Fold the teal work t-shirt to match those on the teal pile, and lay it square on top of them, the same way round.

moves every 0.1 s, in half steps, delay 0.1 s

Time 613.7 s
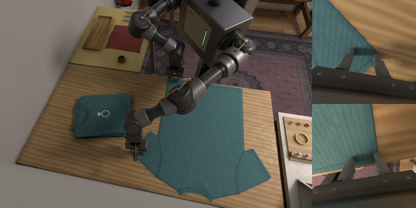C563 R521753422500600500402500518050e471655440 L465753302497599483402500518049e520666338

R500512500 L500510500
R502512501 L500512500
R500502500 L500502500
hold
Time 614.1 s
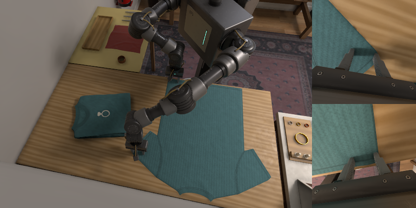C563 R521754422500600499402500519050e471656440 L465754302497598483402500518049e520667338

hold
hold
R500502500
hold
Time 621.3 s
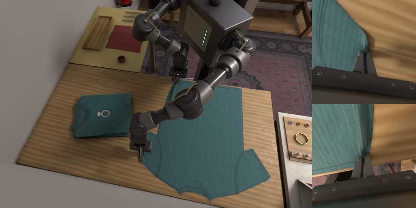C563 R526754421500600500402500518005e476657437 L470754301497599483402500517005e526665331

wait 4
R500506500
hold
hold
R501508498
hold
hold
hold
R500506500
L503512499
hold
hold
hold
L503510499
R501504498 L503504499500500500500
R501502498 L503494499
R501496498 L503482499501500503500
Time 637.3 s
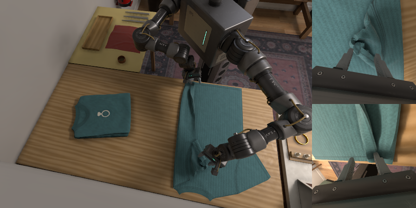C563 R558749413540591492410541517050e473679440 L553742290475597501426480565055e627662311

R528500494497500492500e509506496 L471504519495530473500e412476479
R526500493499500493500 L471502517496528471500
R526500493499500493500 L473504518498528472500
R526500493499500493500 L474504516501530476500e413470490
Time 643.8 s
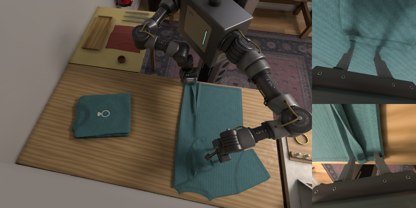C563 R551749415532595494407533517050e473675440 L574751298509600502477500597055e622661309

R498508499 L497496501499500511500
R496508500 L495490502501500516500
R492504503 L494486504502500519500
R489504504 L487484503503500521500
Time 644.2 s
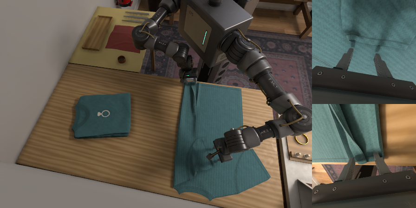C563 R550750415532595494407532517049e472676440 L573749298501600502477498597055e626662310

R487502503 L482482504503502526500
R493496501 L477478506502502528500
R497490501 L474472507502502528500
R503486499 L469470509502502523500
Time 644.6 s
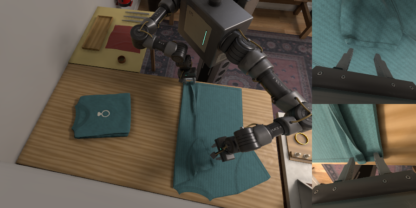C563 R549749415532595494407533517050e471675441 L570745299484599504478493597055e636665315

R503484495 L463470511502504519500
R504490491 L458472513500504513500
R504498487 L456470516500504509500
R506504483 L450468524500506504500
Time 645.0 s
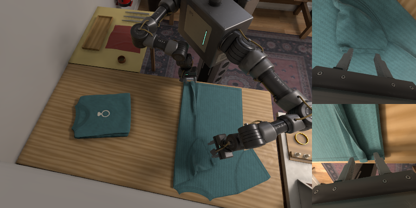C563 R549747414532595494407532517050e471673441 L562739301472596505482490598055e639666316

R511506479 L441466533498508504500
R516506481499498497500 L437468542498510504500
R521504481500500496500 L435470546496512503500
R527502487499500493500 L433470549496512503500
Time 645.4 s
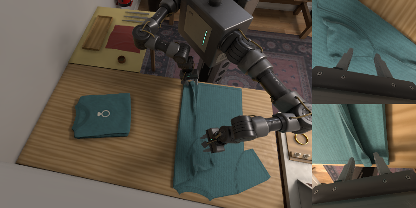C563 R552747410533594494407533517050e474673439 L551732308470595505488491599055e632663313

R531502491497500492500 L433470549496512503500
R534502495498500490500 L433472549497510501500e436460480
R534500495498500490500 L438474547497510501500
R534500495497500487500 L441476547496510498500
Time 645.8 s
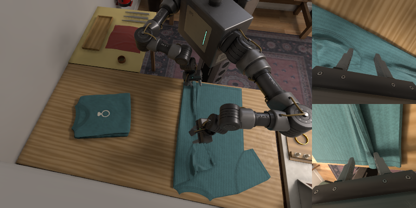C563 R557747409537593493409538516050e476676437 L539726316470595505495493600055e620657308

R536500495497500487500 L443480552497510496500
R534500495497500487500 L443480552498510495500
R536498495496500489500 L446482551496510494500
R535498497496500489500 L450484547496510494500
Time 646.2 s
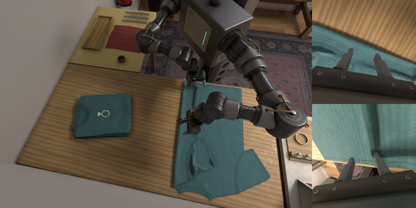C563 R565747407546589492413547516050e477680437 L526721327473596505502495600055e605649306

R534496499499500488500 L456488543496508494500
R530498499499500488500 L463490538498506495500
R525498499498500490500 L471492532498506495500e444468510
R519500498 L476494526497506496500e457470510
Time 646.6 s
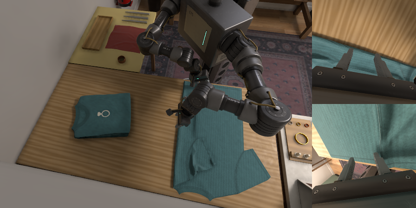C563 R571746407552585491417553515050e479684437 L518718335477597504507498600055e588643306

R516500499498500495500 L481496520497504496500
R509500500 L491500513
hold
L500502500
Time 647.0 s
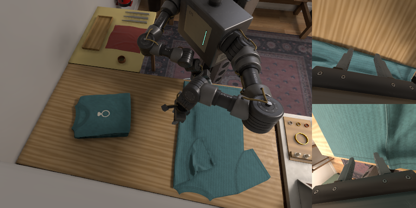C563 R574745407555583490418556515050e480686437 L514717339479598503509499600055e581639308

hold
hold
R488498501501502503490 L499502502500500500485
R477490502502502505500
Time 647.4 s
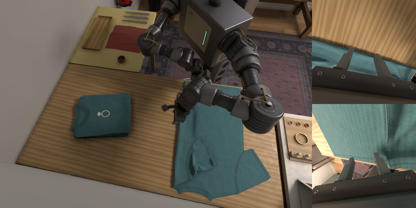C563 R574745407555583490418556515050e480686437 L515717339479598503509499600055e581639308

R467484504503502508500
R461480503504504511500
R453478504507506513500 L501502503
R446474505506508514500 L499502506
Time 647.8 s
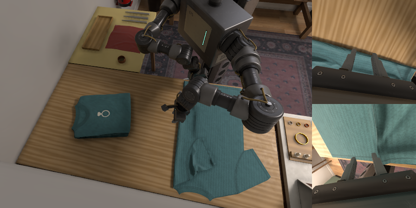C563 R567742407549587491415550518040e477681438 L514717339479598503509499600040e581639308

R437472509508508515500 L498502508500502500500
R430470514509510518500 L497502510
R423468520511514519500 L496502513
R418466522511518519500e472406520 L496502518499502497500
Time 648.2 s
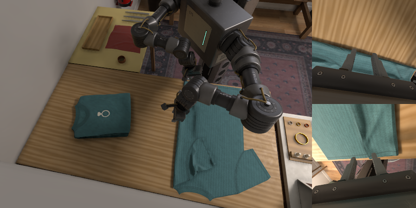C563 R556736409540591493412541525040e473670439 L514717340479598504510499599040e580639308

R412464523512522521500e474392525 L496502521e479490505
R407464525513526522500e477392529 L495502524e483488507
R406466527513530522500e482396536 L496506525501502498500e482494509
R407462525512532521500e482398540 L494498526498504499500
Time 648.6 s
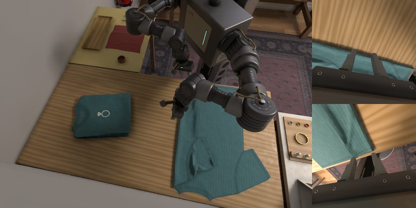C563 R536728414524597496413523543040e467653444 L513717345481598503511499599040e576638309

R406468527510532521500 L495504529
R408474528509532518500e481432547 L494504530499504497500
R409478526507534517500e482430549 L493504532
R409482526506534514500e480440553 L492502534499504497500
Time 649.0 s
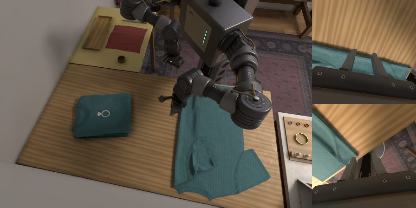C563 R517721419510599498423509563040e463637452 L512717350482598503514499599040e570636310

R413486526505534512500 L491502536
R412488528504534511500 L490502542499504497500
R413490531502534510500e476470557 L488502547499504497500
R413490531502534510500e484454559 L488504552499506497500
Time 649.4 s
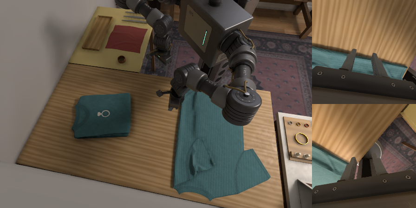C563 R500718424501600500440501580040e458629462 L510718358484599503516500599040e563634313

R417490532503534508500e487456558 L488504556497506496500
R418490531503534508500 L488504561498506495500
R418490535501536507500 L486504569498508495500
R417492537500536509500 L484504572500508496500
